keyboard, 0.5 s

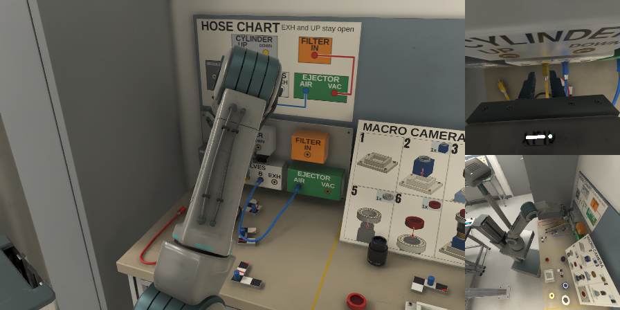R 3 553 1040, 17 90 39, 92 -1 -39, 26. Base. Camera 1490, -2 43 90, 100 4 0

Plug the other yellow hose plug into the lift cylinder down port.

> a83 f9 w18 k1 q17 z3
